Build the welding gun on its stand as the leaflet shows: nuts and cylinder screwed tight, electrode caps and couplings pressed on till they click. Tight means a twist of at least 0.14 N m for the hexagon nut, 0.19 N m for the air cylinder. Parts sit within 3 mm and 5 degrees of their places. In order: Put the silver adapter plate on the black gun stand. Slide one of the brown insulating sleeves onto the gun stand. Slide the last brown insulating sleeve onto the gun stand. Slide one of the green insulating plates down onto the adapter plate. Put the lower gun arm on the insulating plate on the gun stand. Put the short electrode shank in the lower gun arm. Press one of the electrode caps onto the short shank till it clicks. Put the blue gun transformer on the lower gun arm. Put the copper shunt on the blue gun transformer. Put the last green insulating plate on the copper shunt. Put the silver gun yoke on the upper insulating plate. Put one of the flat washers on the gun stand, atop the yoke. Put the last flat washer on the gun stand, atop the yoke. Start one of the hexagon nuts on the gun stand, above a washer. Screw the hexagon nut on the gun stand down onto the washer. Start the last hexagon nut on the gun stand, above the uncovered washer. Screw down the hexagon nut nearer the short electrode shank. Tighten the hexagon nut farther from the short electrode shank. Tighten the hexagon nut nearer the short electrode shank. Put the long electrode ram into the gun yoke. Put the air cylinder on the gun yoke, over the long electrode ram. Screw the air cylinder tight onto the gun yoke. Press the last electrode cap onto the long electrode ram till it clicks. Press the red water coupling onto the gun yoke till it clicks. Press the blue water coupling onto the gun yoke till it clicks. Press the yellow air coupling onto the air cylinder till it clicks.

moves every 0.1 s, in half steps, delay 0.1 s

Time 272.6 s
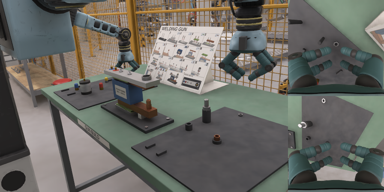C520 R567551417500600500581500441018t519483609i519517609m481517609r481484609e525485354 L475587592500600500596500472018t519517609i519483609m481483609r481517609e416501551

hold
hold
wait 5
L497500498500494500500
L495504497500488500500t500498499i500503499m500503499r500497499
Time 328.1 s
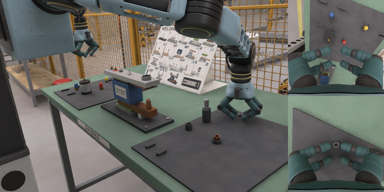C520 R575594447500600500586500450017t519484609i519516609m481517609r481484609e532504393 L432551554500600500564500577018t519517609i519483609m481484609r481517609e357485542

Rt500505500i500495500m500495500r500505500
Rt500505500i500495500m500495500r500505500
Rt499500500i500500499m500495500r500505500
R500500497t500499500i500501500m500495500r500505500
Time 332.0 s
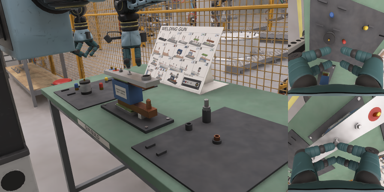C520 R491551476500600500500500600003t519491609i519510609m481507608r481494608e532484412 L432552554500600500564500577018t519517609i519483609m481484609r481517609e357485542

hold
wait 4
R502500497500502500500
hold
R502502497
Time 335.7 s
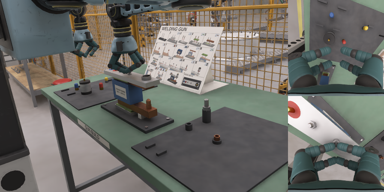C520 R485554472500600500593500463003t519491609i519510609m481505607r481496607e532491412 L432552555500600500564500577018t519517609i519483609m481484609r481517609e357486542

R485502514500650500500e489520522
R488502516500650500500
R495502518502650501500
R499502519502650501500
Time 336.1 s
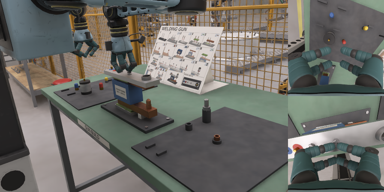C520 R482554475500600500532500405003t519491609i519510609m481505607r481496607e530495415 L432552555500600500564500577018t519517609i519483609m481484609r481517609e357486542

R505502518502650501500
R510502517500650500500
R515502513500650500500
R519502508500650500500
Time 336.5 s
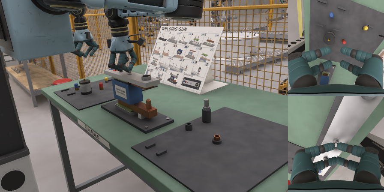C520 R482554479500600500448500415003t519491609i519509609m481505607r481496607e528498417 L432552555500600500564500577018t519517609i519483609m481484609r481517609e357486542

R522502503502652501500
R523502499500652500500
R525502493500652500500
R522502489501642498500t500510493i500485486m500489490r500511490
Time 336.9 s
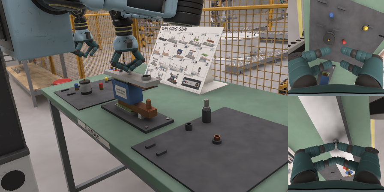C520 R485554481500600500403500475003t519491609i519510609m481505607r481496607e528501417 L432552555500600500564500577018t519517609i519483609m481484609r481517609e357486542

R515502489501602498500t500503498i500494496m500496497r500504497
Rt500499500i500501500m500501500r500499500
R501502491t500496500i500503500m500503500r500497500
Rt500495500i500505500m500504500r500496500
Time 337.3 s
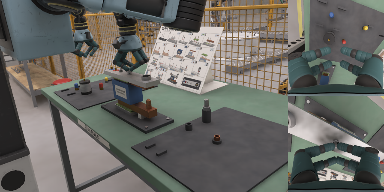C520 R489554481500600500411500546003t519491609i519510609m481506607r481495607e528504415 L432552555500600500564500577018t519517609i519483609m481484609r481517609e357486542

Rt500496500
hold
Ri500501500m500504501r500496501
R498498499500492500500r500496501
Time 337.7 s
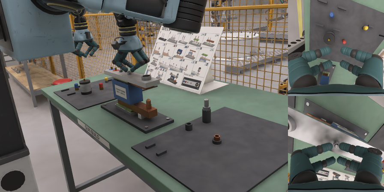C520 R489555480500600500413500550012t519486609i519514609m481510608r481491607e528504414 L432552554500600500564500577018t519517609i519483609m481484609r481517609e357486542

R491498499500452500500r500496501
R483500500500406500500m500502501r500497501
R478500499500372500500
R477500498502358501500
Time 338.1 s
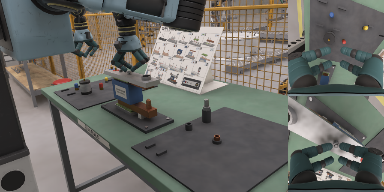C520 R488555480500600500404500528013t519486609i519514609m481513608r481487608e528503415 L432552554500600500564500577018t519517609i519483609m481484609r481517609e357486542

R476498493502352501500
R478498487500352500500
R481498482500352500500
R485498480500352500500
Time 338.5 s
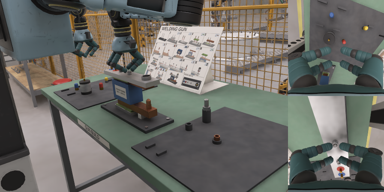C520 R484555480500600500415500447013t519486609i519514609m481514609r481486609e528500417 L432552555500600500564500577018t519517609i519483609m481484609r481517609e357486542

R490500476500352500500
R493500475500352500500
R500500473500352500500
R504498473500352500500
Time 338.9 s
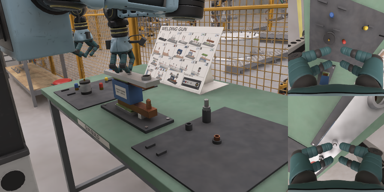C520 R482555477500600500486500401013t519486609i519514609m481514609r481486609e529497416 L432552554500600500564500577018t519517609i519483609m481484609r481517609e357486542

R508498474500350500500
R513498478500350500500
R517500483500352500500
R519500487500352500500
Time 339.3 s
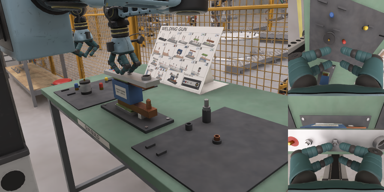C520 R483555473500600500567500426013t519486609i519514609m481514609r481486609e531494413 L432552554500600500564500577018t519517609i519483609m481484609r481517609e357486542

R521500491500352500500
R522498496500352500500e506478487
R524498500500352500500e503474495
R522500503500350500500
